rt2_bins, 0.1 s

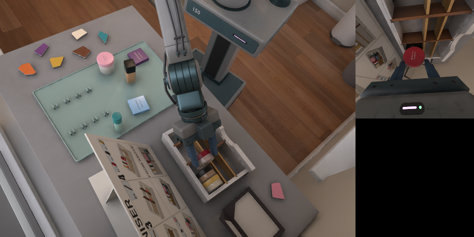R 640 287 108, 22 61 -76, -95 32 -1, 52. Camera 904 291 721, -44 -18 -88, -60 78 14

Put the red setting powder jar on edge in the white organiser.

0 128 128 126 128 128 130 153
